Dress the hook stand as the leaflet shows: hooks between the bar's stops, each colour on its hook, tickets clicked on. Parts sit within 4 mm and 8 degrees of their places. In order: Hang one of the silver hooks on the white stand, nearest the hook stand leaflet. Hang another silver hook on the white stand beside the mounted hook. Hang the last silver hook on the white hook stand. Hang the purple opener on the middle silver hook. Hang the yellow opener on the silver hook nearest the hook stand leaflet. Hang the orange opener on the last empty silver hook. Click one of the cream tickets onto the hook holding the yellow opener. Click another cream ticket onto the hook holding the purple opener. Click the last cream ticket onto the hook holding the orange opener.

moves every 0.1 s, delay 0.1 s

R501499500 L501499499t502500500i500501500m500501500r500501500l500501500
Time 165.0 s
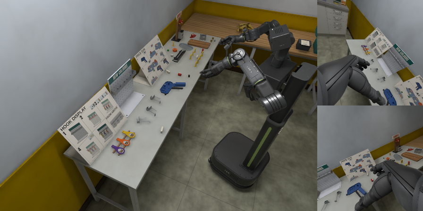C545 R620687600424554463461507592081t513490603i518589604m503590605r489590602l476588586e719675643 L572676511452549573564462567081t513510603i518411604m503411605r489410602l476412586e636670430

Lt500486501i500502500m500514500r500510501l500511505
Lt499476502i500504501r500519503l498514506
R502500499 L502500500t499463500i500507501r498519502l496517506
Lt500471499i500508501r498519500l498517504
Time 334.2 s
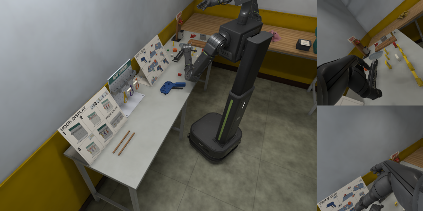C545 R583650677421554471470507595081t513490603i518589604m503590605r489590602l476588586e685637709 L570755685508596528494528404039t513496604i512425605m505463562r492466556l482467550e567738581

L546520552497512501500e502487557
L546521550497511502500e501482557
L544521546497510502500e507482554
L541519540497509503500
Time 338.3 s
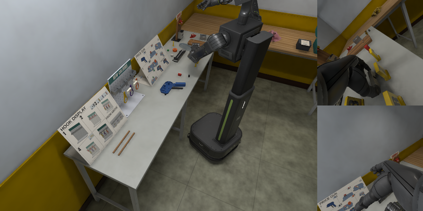C545 R583650677421554471470507595081t513490603i518589604m503590605r489590602l476588586e685637709 L598783717503600508469509405029t513489604i512433605m505463562r492466556l482467550e574723620

Li500504500r500500499l500500499
Lt500491499i501511499m500500498r500500498l501500498
Lt501484497i502517497m500500497r500500497
Ll501500498
L500498499t501484497i502516497m500500497r500500498l501500498
L500496499t501487498i501513498r500500498
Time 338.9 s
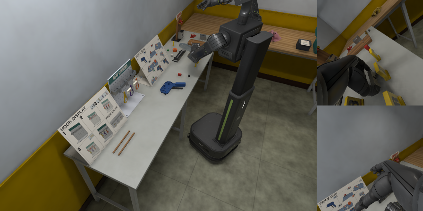C545 R583650677421554471470507595081t513490603i518589604m503590605r489590602l476588586e685637709 L598783717503600508469509405025t513487604i513436605m505463559r492466553l483467548e574723620

L500492499t501489499i501511498m500500497r500500498l500500498e494495502
L500488498t501491499i501510499r500500498l500500498e490494502
L500482498t500492499i501509499m500500497r500500498l500500498e487493501
L500475498t500493499i500507499r500500498
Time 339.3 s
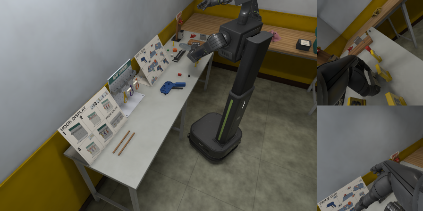C545 R583650677421554471470507595081t513490603i518589604m503590605r489590602l476588586e685637709 L598779717503600508470509405026t513488604i513435605m505463556r492466550l483467545e571721621

L500469498i500506499m500499498r499499499l500499499
L500463499t500494499m500499500l500499500
L499463499t500494500m500500501
L500468499t500492499i501507499
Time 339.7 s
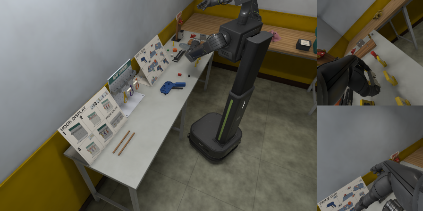C545 R583650677421554471470507595081t513490603i518589604m503590605r489590602l476588586e685637709 L598768717503600509470509405027t513488604i512435605m505463555r491466549l482466545e567719620

L500477498t500491499i501509499l500499500
Lt500489499m500500499r500499499l500499499
hold
Lt501491499m500499498r500499498
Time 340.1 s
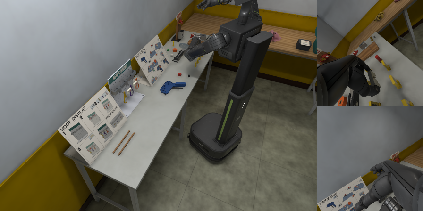C545 R583650677421554471470508595081t513490603i518589604m503590605r489590602l476588586e685637709 L598763716503600508470509405026t512487604i512435605m505463555r491465549l482465544e565718620

Lt501492499
Lt501493499i501508499
L500499498t500494499i501507499m500500501r500500501
L497497495500498500500m500501502l500500501
L493494490500494500500t500492499
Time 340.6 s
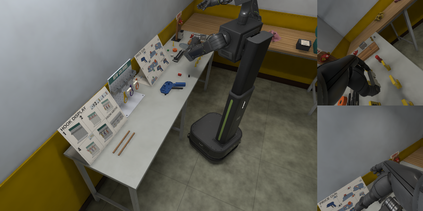C545 R583650677421554471470507595081t513490603i518589604m503590605r489590602l476588586e685637709 L598763716503600508470509405027t513488604i512435605m505462554r491464548l482465544e565718620

L487489482500489500500t501490499i501508499
L481486473500484500500t501489499i501509499m500500499r500500499l500500499
L473486463500480500500m500499498
L467488456500478499500t501490499
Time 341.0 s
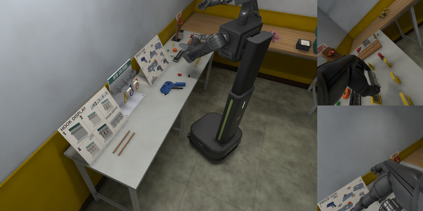C545 R583650677421554471470508595081t513490603i518589604m503590605r489590602l476588586e685637709 L593759710502600509482509402026t513487604i513435605m505463555r491464548l481465544e560722612

L463493450499476499500t501491499
L460498447499475499500e481512450
L459506445499475500500t500492499i501509499e484511448
L459513445499475500500i501508499e487510446
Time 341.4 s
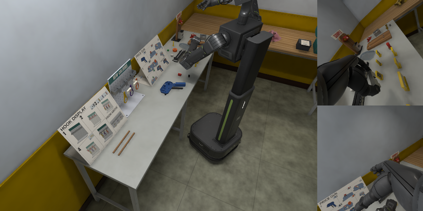C545 R583650677421554470470507595081t513490603i518589604m503590605r489590602l476588586e685637709 L581757694501600509510509401026t513487604i513435605m505462553r492465548l481465544e554726595

L460523446499475500500m500500501
L462530449499475500500
L467536454499477500500i500509499
L473537461499479500500
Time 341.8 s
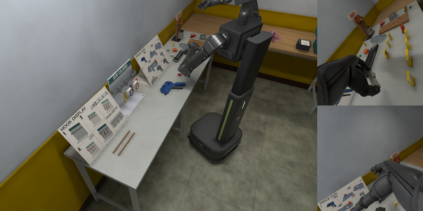C545 R583650677421554471470507595081t513490603i518589604m503590605r489590602l476588586e685637709 L568765676499600508538508408026t513487604i513435605m505462554r492465548l481465544e553730577

L480533471499483500500i501509499
L486526480499488501500
L493516489t500493499i501508499
L497507495500497501500r500500501
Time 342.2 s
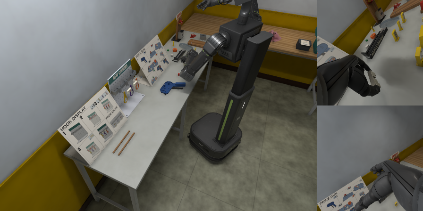C545 R583650677421554471470507595081t513490603i518589604m503590605r489590602l476588586e685637709 L561775667498600507554507416026t513488604i513435605m505462554r492465548l481465544e556732570

Li500507499m500501501l501500501
hold
Li501507499
hold
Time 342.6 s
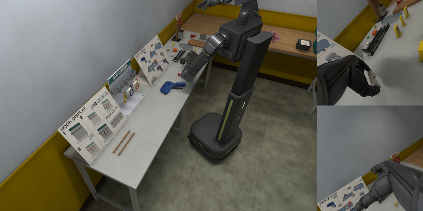C545 R583650677421554471470507595081t513490603i518589604m503590605r489590602l476588586e685637709 L561776666497600507556508417026t513488604i512435605m505463555r492465549l482465544e556732570

hold
Lt501491499i501508499
L501500500i501509499m500500499
Lt501490499r500500499l500500499
Lm500499499
Lt501491499
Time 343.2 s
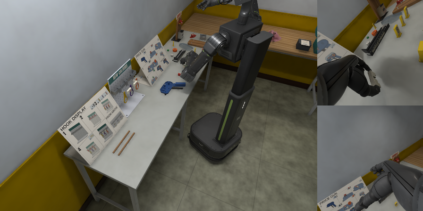C545 R583650677421554471470507595081t513490603i518589604m503590605r489590602l476588586e685637709 L561777667497600507555508417026t513488604i513435605m505462554r492465548l482465543e556732570

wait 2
L501502499t500492499i500508499
L500505498
L500510498
L500512498500499501500
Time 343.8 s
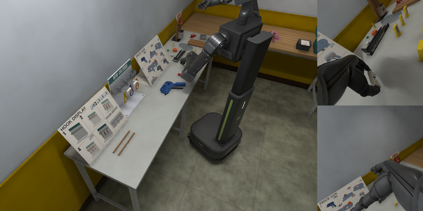C545 R583650677421554471470507595081t513490603i518589604m503590605r489590602l476588586e685637709 L561778666497600507555508417027t513488604i512435605m505462554r492465548l482465543e557733570

L500512499t500493499i501507499m500501501l500500501
L500510499r500500501
L500507499
L501505499t500492499e498499501
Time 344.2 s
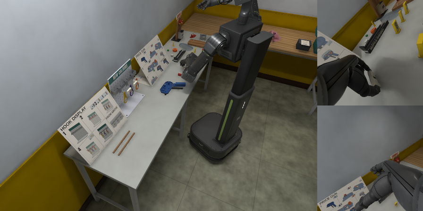C545 R583650677421554471470507595081t513490603i518589604m503590605r489590602l476588586e685637709 L561782666496600507556508418026t513488604i512436605m505463555r492465549l482465544e558734570

Lt500491499i501508499
L500501499t500490499i501509499m500499499r500500499
Ll500500499
Lt501491499
hold
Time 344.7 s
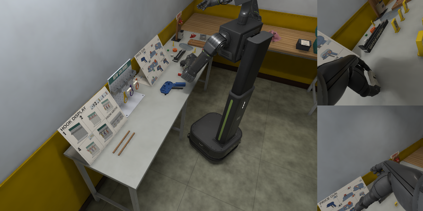C545 R583650677421554471470507595081t513490603i518589604m503590605r489590602l476588586e685637709 L561783666496600507556508418026t512488604i512435605m505462554r492465548l481465544e558733570

Lt501492500i501508499
Lt500496500i500504500
Lt499500500i499500500
Lt500501500i500499500
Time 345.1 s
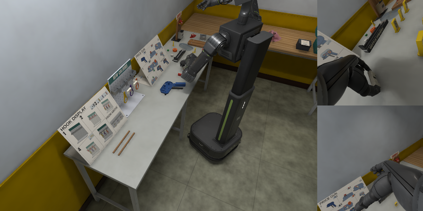C545 R583650677421554471470507595081t513490603i518589604m503590605r489590602l476588586e685637709 L561783666496600507556508418027t513488605i512435605m505462554r492465548l481465543e558733570

Lt500502500i501499500
Lt500502500i501498500
Lt500503500i500497500
Lt500505500i500493500m500501503r500501502l500500501
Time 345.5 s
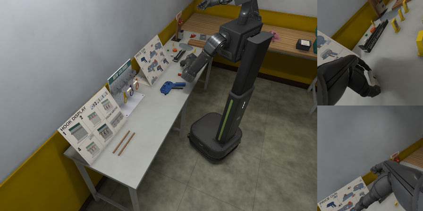C545 R583650677421554471470507595081t513490603i518589604m503590605r489590602l476588586e685637709 L561783666496600507556508418031t512491605i513432605m505462554r492465548l481465543e558733570

Lm500500505r500502503l501502503
Lm500500505r500501505l501501504
Lm500500505l500500503
L501497499m500501504r500500503l500500503
